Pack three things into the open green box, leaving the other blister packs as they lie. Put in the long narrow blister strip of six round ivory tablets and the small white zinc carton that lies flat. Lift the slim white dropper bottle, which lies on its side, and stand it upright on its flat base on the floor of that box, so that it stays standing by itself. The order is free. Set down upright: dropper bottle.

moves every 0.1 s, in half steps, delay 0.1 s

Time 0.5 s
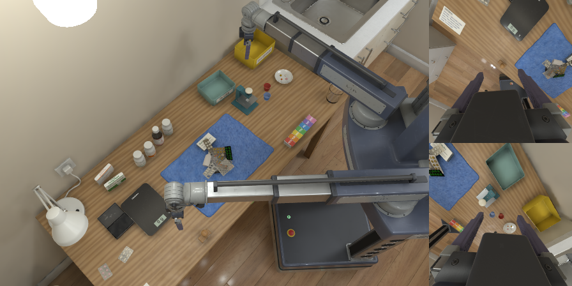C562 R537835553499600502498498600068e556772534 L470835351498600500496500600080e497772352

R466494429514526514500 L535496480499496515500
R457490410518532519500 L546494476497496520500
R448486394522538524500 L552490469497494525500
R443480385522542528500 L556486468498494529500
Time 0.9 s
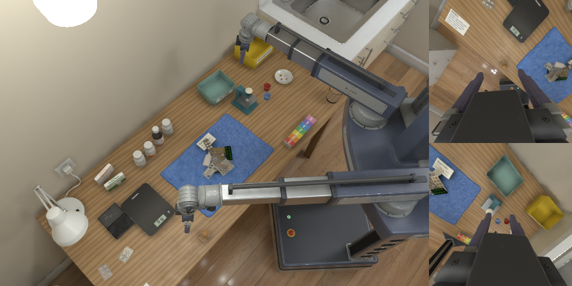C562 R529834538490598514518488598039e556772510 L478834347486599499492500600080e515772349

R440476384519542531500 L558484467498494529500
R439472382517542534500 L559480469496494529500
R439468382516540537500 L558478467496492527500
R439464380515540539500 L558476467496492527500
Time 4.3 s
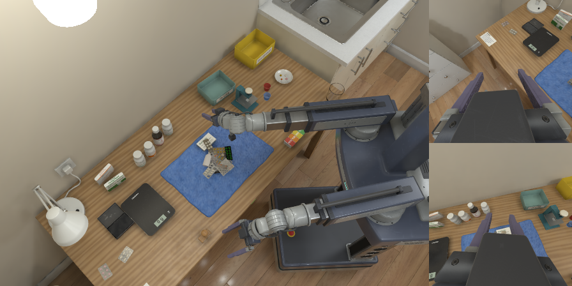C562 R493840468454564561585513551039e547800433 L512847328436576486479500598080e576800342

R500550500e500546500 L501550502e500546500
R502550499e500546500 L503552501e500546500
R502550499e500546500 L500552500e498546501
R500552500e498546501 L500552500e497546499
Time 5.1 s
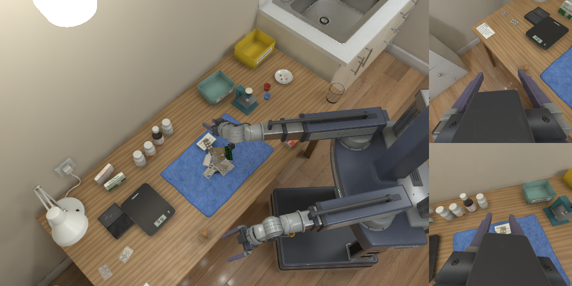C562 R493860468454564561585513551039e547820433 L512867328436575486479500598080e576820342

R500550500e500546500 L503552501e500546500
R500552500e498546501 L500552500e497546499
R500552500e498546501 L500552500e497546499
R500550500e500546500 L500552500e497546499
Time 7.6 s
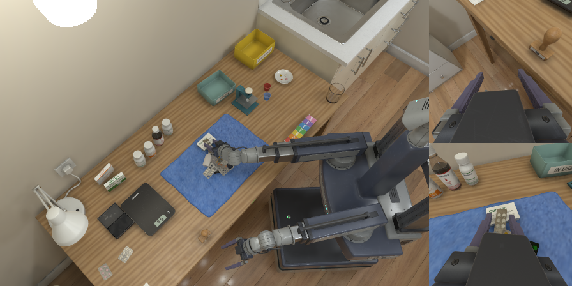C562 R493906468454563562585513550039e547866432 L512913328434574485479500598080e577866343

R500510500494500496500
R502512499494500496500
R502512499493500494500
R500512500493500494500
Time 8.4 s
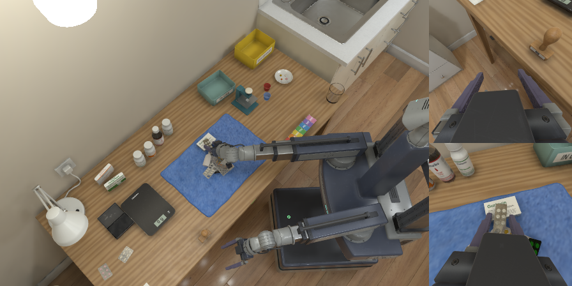C562 R493911468458572556586512549039e544866435 L512913328434574485479500598080e577866343

R502512499492502495500
R500510500494502496500
R500506500497500497500
R500502500497500499500
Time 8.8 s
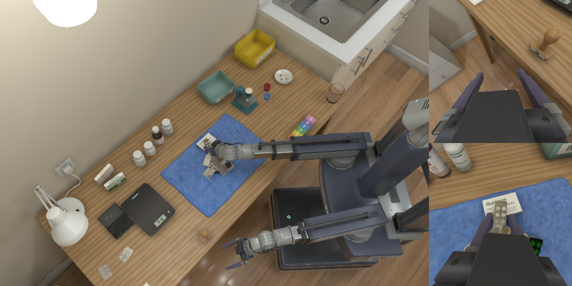C562 R493913468461575553587511548039e543866437 L512913328434574485479500598080e577866343

hold
hold
R501500502499500498497 L500500500
hold
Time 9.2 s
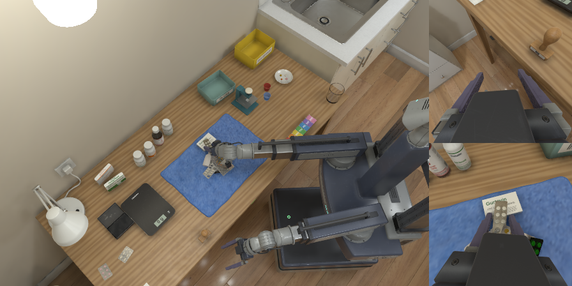C562 R493914468461575552587512548039e543866437 L512913328434574485479500598080e577866343

R500498500500500500500 L500498500
hold
R500498500500500500497
hold
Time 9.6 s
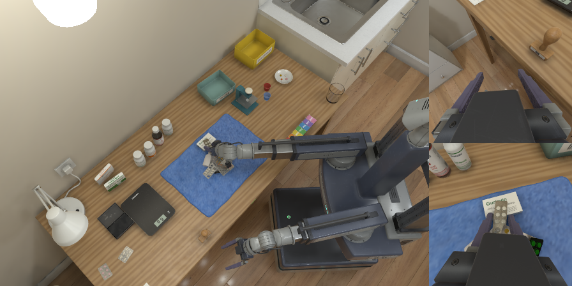C562 R493914468460575552587512548033e543866437 L512913328434574485479500598080e577866343

R500498500500500500497
hold
R500498500500500500497
R497498499
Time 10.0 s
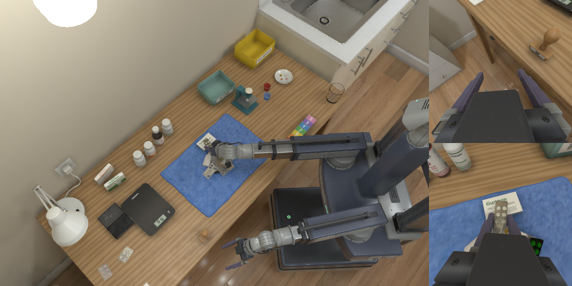C562 R493913468460575552587512548029e543866437 L512913328434574485479500598080e577866343

R493496498503500501500
R490492495
R487492494503500503500
R490492495503500503500
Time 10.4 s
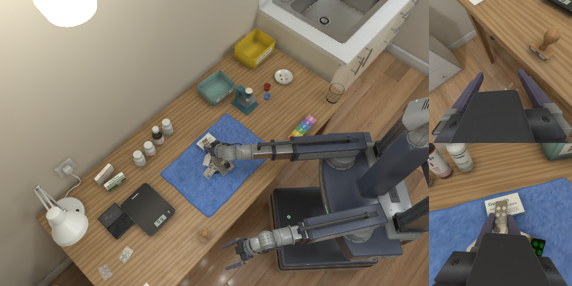C562 R491912467459574554587513548029e542866435 L512913328434574485479500598080e577866343

R492494497
hold
hold
hold
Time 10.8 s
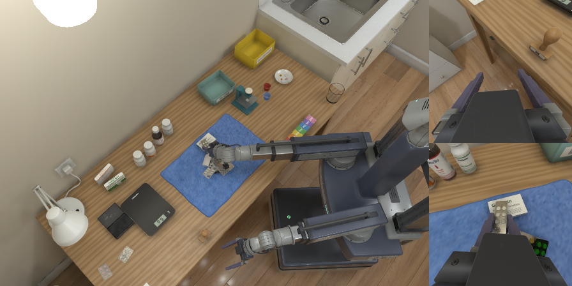C562 R490912466459573554587513549029e541866435 L512913328434574485479500598080e577866343

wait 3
R501496502
hold
hold
R500498500500500500500
R500492500e499494498 L500492500e500494500
R500476500e499478498 L500478500e500478500
R500458500e499462498 L500460500e500462500
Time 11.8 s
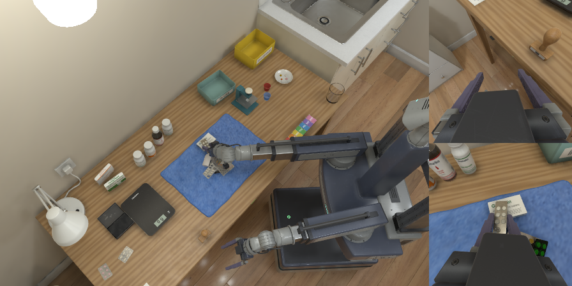C562 R490910466459573555587513549029e541865435 L512911328434574485479500598080e577865343

R500446500e501454497 L501446502e504454500
R500442500e503452497 L501440502e507452502
R500444500e503454497 L502444499e504454500
R500452500e500454500 L500452500e497454499
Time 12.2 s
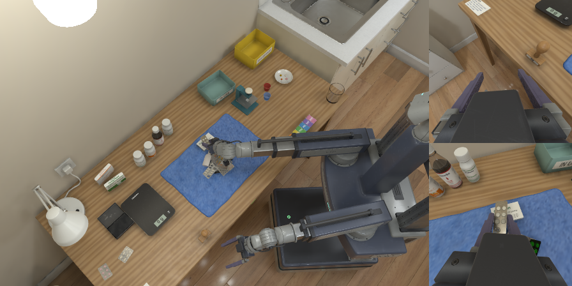C562 R490900466458572555586513549029e541855434 L512901328434573485479500598080e578855343

R500468500e499466503 L500468500e496466500
hold
hold
hold
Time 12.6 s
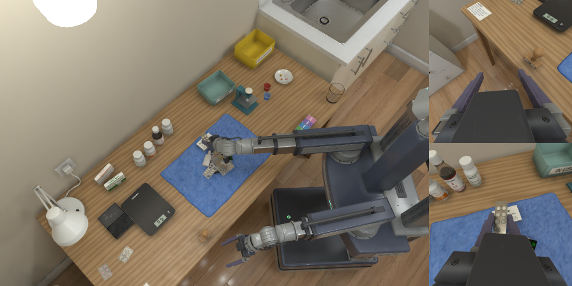C562 R490896466459573555587513549029e541850435 L512897328435574485479500598080e577850343

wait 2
R501498504
R502498512
R502498533499498498500
R503500557501496497500
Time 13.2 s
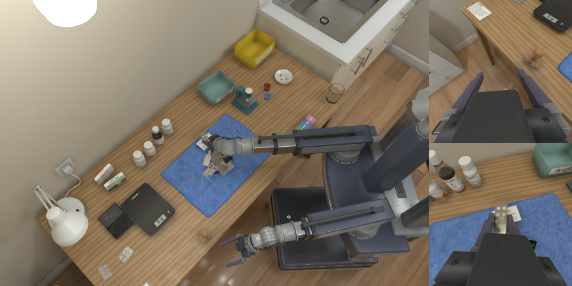C562 R490896468459573555586512549029e541850437 L512897328434574485479500598080e577850343

R506502588500494496500
R509502612500492496500
R509502629500492496500
R510502638502492495500
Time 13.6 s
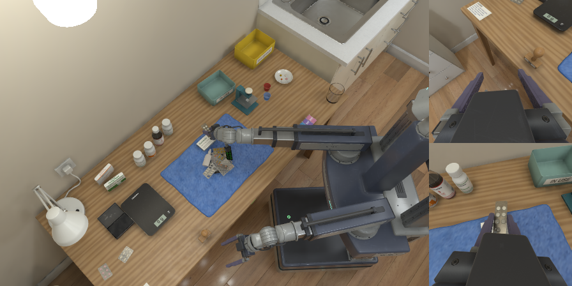C562 R492897491458574552584509553029e543850456 L512897328434574485479500598080e577850343

R508502638502492495500
R508502638502490495500
R508502638502490495500
R510502638502492495500
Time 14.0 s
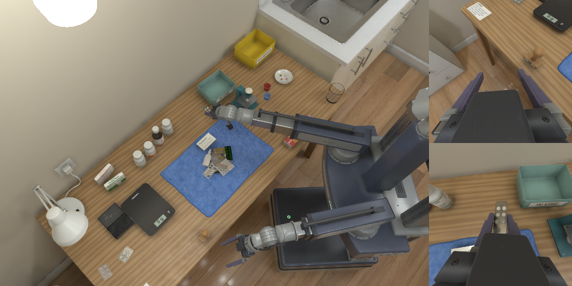C562 R493898516458575550581506558029e543850481 L512897328434574485479500598080e577850343

R509502634502492495500
R509502623502492495500
R508500598501494497500
R505500573501496497500
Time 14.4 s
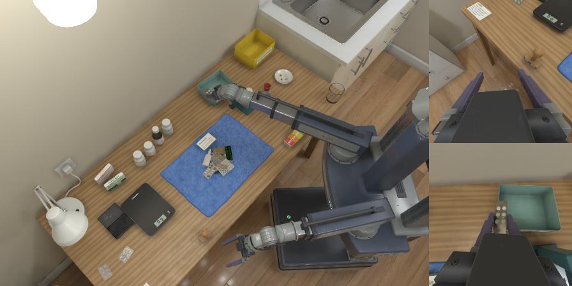C562 R495898543458577548577503563029e544850503 L512897328434574485479500598080e577850343

R504498544
R502498521502498499500
hold
R500498500
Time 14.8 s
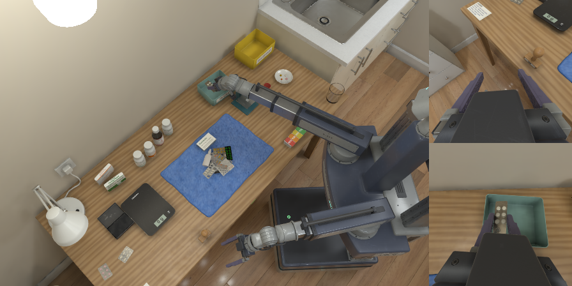C562 R495899551458577548576502565029e543850509 L512897328434574485479500598080e577850343

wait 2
R500502500 L500502500
R500514500e500516500 L500516500e500516500
R500532500e500534500 L500532500e500534500
R499548498e497544503 L499548498e497544499
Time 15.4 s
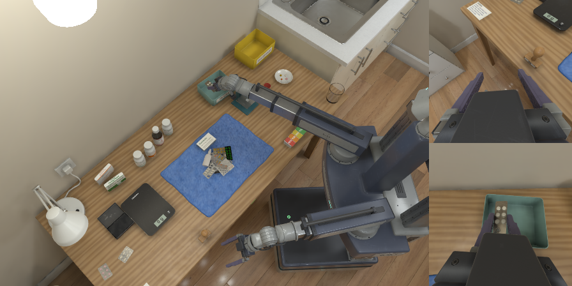C562 R495901551458577548576502565029e544853509 L512899328434574485479500598080e577853343

R499558498e495548504 L499558498e495548498
R500558500e494546507 L502558499e493546498
R502554499e497546503 L502554499e497546499
R502546499e502546499 L502546499e503546501
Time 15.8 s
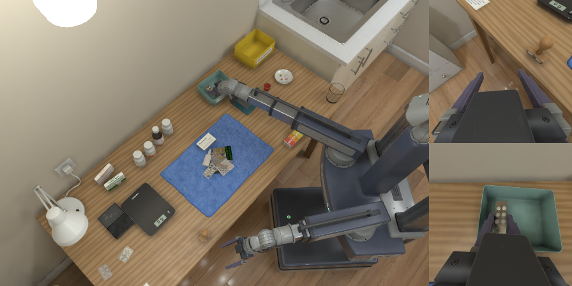C562 R495911551459578547576502565029e543864509 L512910328436575486479500598080e577864342

R502530499e504538494 L500530500e507538502
L500512500
hold
hold
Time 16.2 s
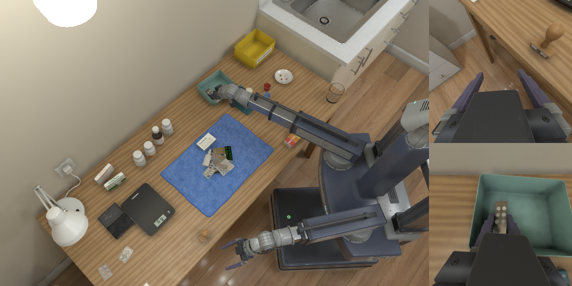C562 R496917551458577548576501565029e544869508 L512915328434574485479500598080e578869343

hold
hold
R500498500500500500507
hold
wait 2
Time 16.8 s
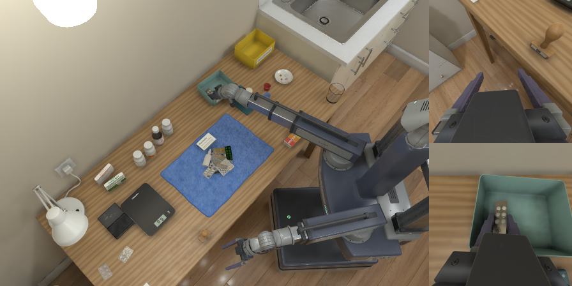C562 R495917551458577548576502565035e544869508 L512915328434574485479500598080e577869343

hold
hold
R499492498503500503500
R499482498509500507500
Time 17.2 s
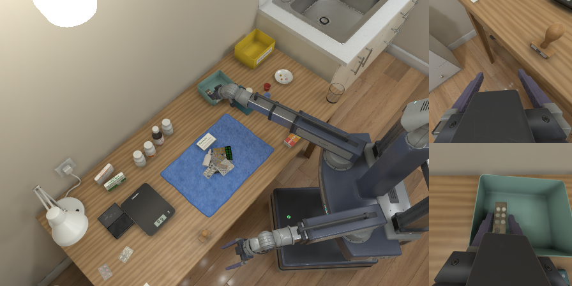C562 R495916551457576549576502565036e544869508 L512915328434574485479500598080e577869343

R500464500517500515500
R501448502523500521500
R499438498526498524500
R497436493526496524500
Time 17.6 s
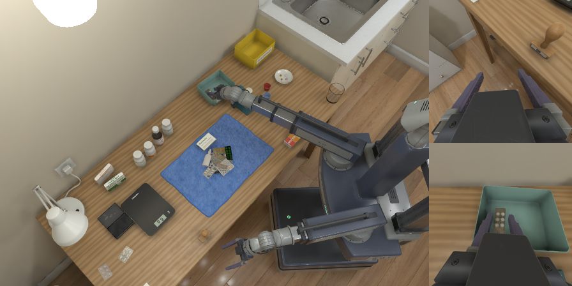C562 R495908551448562558576502565036e550869502 L512915328434574485479500598080e577869343

R497448475521486520500
R496466456513472512500
R493482432507456506500
R490492412503444501500
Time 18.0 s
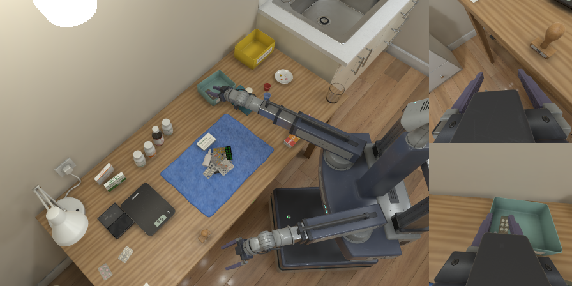C562 R494900543432551553562502578036e559869497 L512915328434574485479500598080e577869343

R489496399500438500500
R490498397500436500500
R489498393500434500529
R489498382500426500500
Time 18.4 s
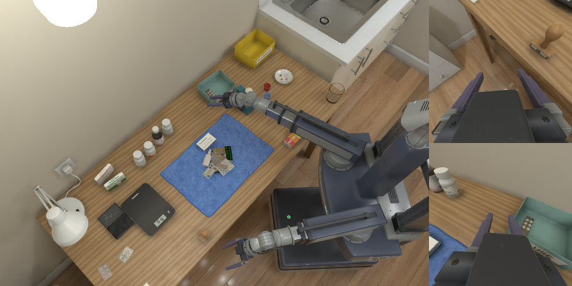C562 R492900522416550519523502597036e566869497 L512915328434574485479500598080e577869343

R488498369502418499500
R488504363501414497500
R489514367503416492500
R491524371506418487500
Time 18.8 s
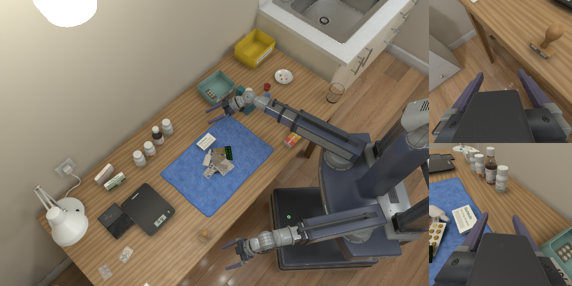C562 R490901496419552472467500594065e561869500 L512915328434574485479500598080e578869343

R493528381508426486500
R496522405506440487500
R497516432505456492500
R500508461502474495500
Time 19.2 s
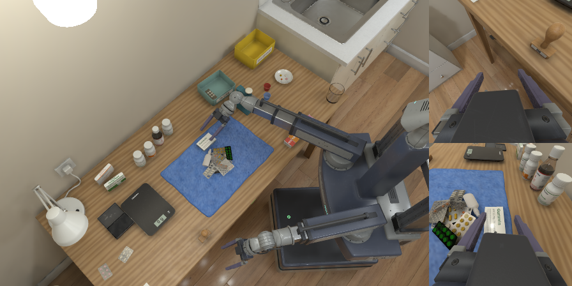C562 R489906476442560444430500572065e547869499 L512915328434574485479500598080e577869343

R501502480501488497500
hold
R500498500500498500500
hold
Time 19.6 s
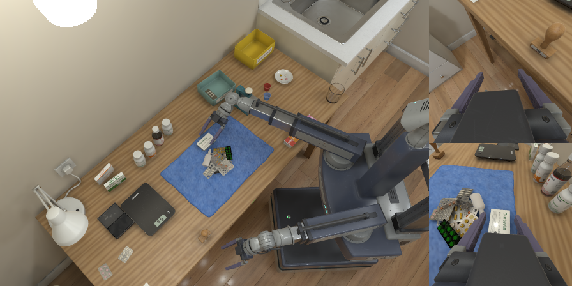C562 R489906473446560441426500568065e545869499 L512915328434574485479500598080e578869343

R500498500
hold
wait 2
R500504500501500497500
R500508500505500496500
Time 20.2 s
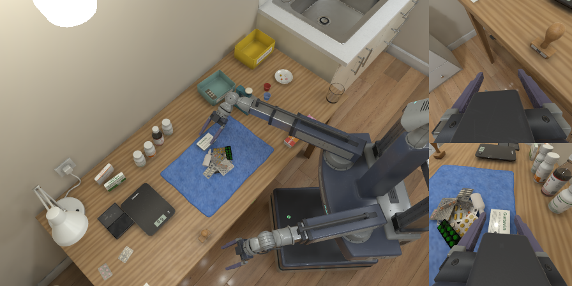C562 R489907473447561441426501568065e544869499 L512915328434574485479500598080e578869343

R499512498507500495500
R499512498507502495500
R499512498507502495500
R500512500506500493500
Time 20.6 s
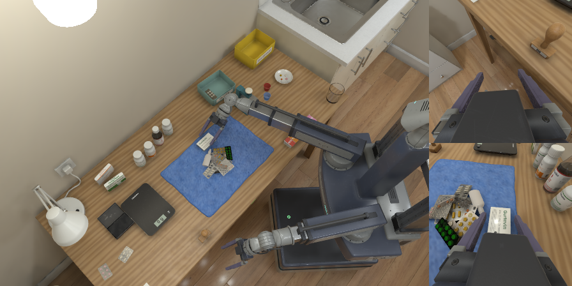C562 R488910473448565445427500568065e543869497 L512915328434574485479500598080e577869343

R502512499506500493500
R500512500506500493500
R500510500507500495500
R500512500507500495500
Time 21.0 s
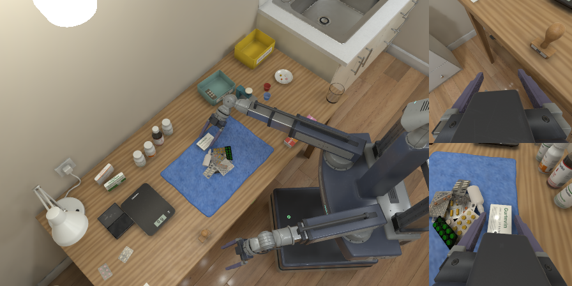C562 R488912473451570447427500568065e542869496 L512915328434574485479500598080e578869343

R501512497507500495500
R501510497506500493500
R499510498504500494500
R500506500503500497500
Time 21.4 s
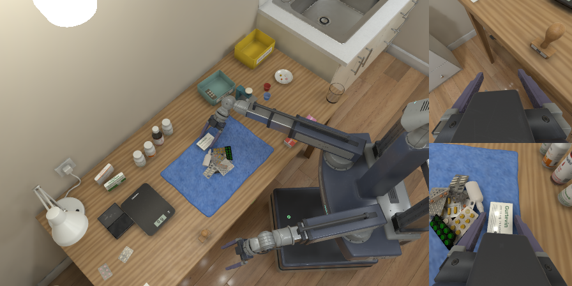C562 R488915473454574450427500568065e540869494 L512915328434574485479500598080e577869343

hold
hold
R500498500500500500497
R500498500500500500496
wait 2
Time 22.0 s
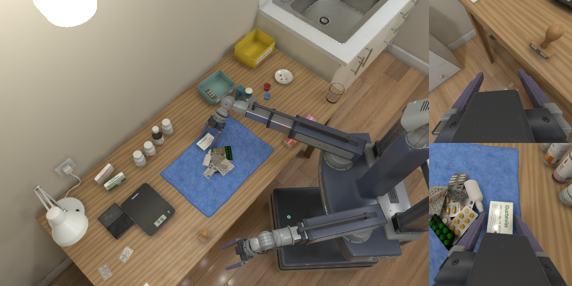C562 R488915473455574451427500568061e540869494 L512915328434574485479500598080e578869343

R500498500500500500497
hold
R500498500500500500497
hold
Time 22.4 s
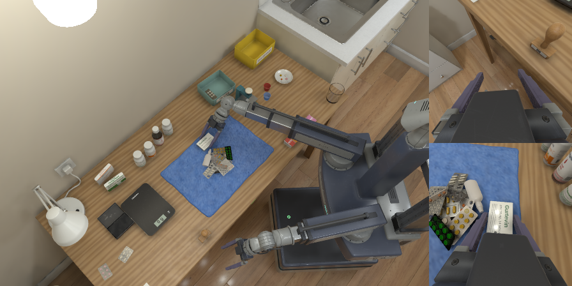C562 R488915473455574451427500568056e540869494 L512915328434574485479500598080e577869343

R502498499500500500497
hold
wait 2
R500496500 L500496500
R500486500e499488498 L500486500e500488500
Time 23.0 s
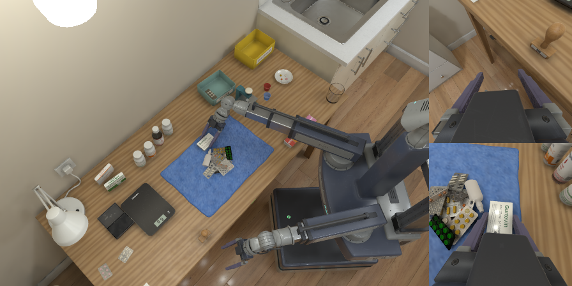C562 R488915473455574451427500568054e540868494 L512915328434574485479500598080e577868343

R500470500e499472498 L500470500e500472500
R500454500e503460501 L502454499e503460501
R500442500e503454503 L502442499e506454500
R500438500e506452504 L500438500e507452502
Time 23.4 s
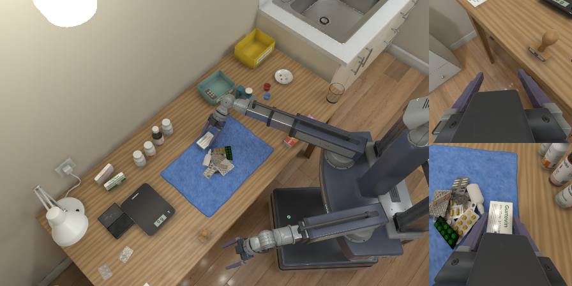C562 R488909473454574451427500568054e540861494 L512909328434574485479500598080e578861343

R500442500502500499500e504454500 L500442500e504454500
R500450500e501454497 L499450498e497454499
R502462499e498458494 L499462498e493458498
hold
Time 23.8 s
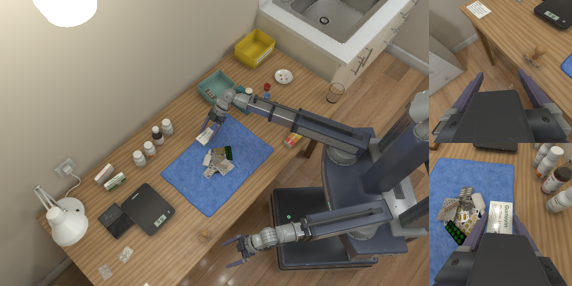C562 R488898473454574450427500568054e540851494 L512898328434573485479500598080e578851343

hold
hold
hold
hold
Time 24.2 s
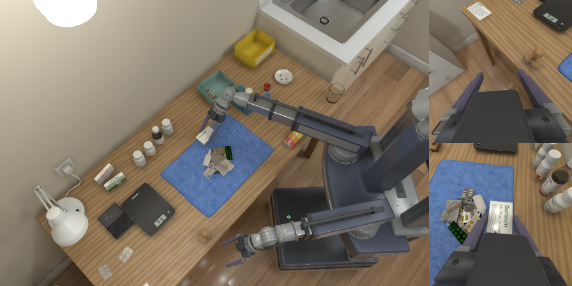C562 R488897473455574451427500568054e540851494 L512897328434574485479500598080e577851343

R501498504
R502498512
R507498534500502500500
R513498557
R521498588500504500500
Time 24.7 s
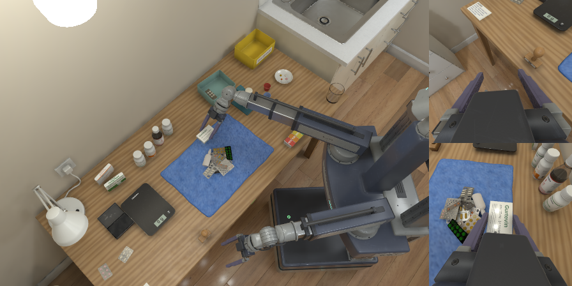C562 R489897478454574451427500569054e541851499 L512897328434574485479500598080e577851343

R526498612500504500500
R530498632500506500500
R532498638
R532498640502504499500
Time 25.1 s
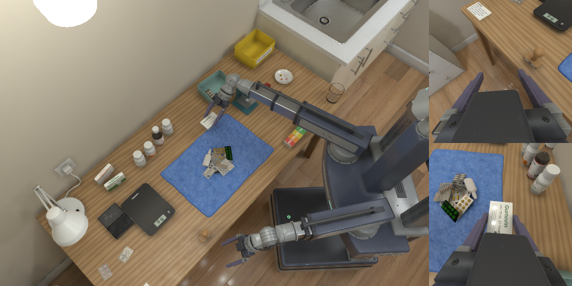C562 R495897502452574453429500571055e546851520 L512897328434574485479500598080e577851343

R531500640502506499500
R531500642502506499500
R532498640500506500500
R531498631500506500500
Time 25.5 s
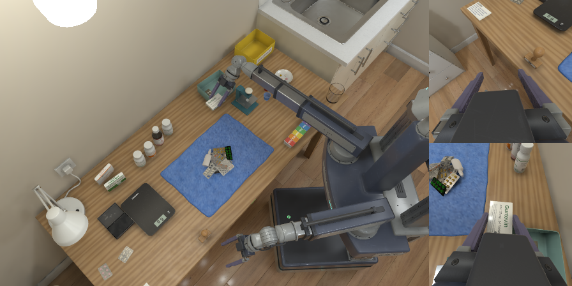C562 R501897531451574455432500573055e551851545 L512897328434574485479500598080e577851343

R529498624
R523498598502504499500
R516498575
R510498543
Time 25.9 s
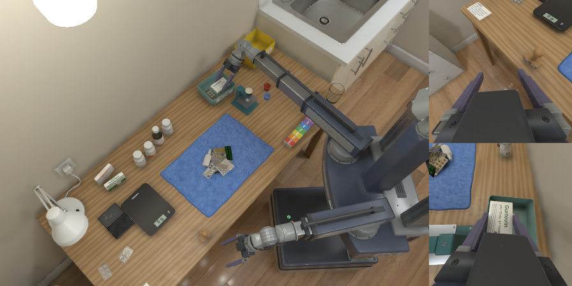C562 R507897555449574456434500575055e555851564 L512897328434574485479500598080e577851343

R506498521
hold
hold
hold
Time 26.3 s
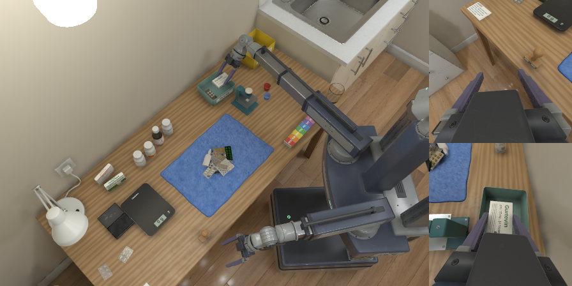C562 R508897559449574456435500576054e555851567 L512897328434574485479500598080e577851343

R499502498 L502504499
R499514498e500516500 L502516499e500516500
R499532498e499532498 L500534500e500532500
R499546498e497544499 L499548498e496544500
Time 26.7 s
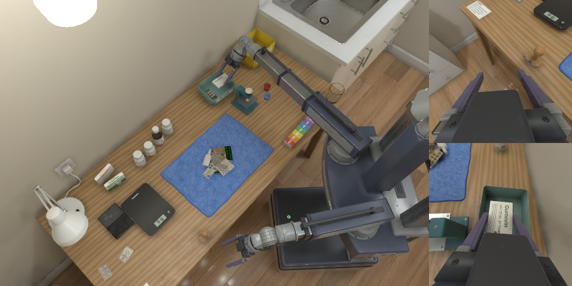C562 R508901559449574457435500576054e555854567 L512900328435574485479500598080e577854343

R500556500e497548497 L499558498e493548498
R500556500e496546495 L499558498e493546498
R499552498e499546498 L500554500e496546500
R499542498e503546501 L500544500e504546500
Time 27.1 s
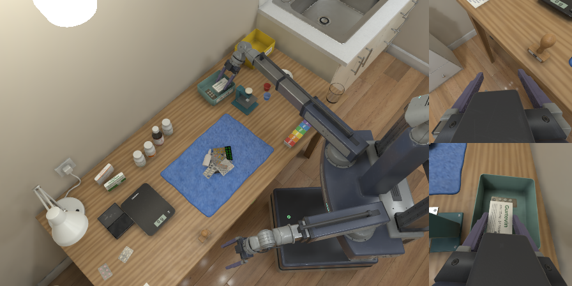C562 R508912559450576457435500576055e555864566 L512911328436575486479500598080e577864342

R502526499e506534504 L502526499e507534502
R502508499
hold
L499498498
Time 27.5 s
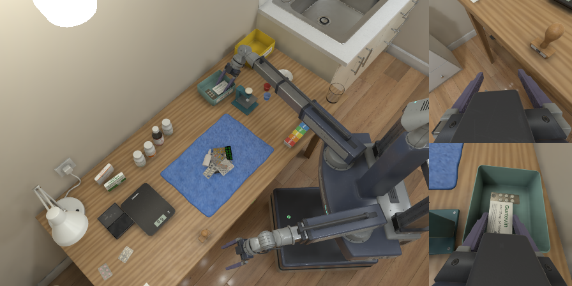C562 R508915559449574456435500576055e555868567 L512915328434574485479500598080e578868343

hold
hold
R500498500500500500507
hold
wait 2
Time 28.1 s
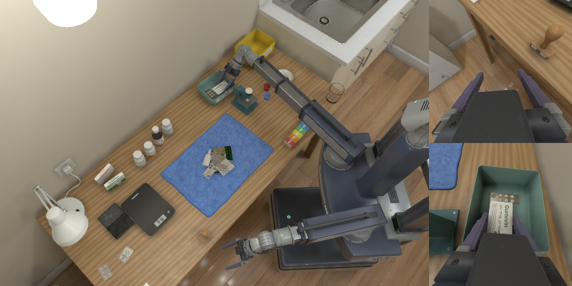C562 R508915559449574456435500576057e555868567 L512915328435574485479500598080e577868343

hold
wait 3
R499488498496500506500
R499476496492500512500
R495458491484500519500
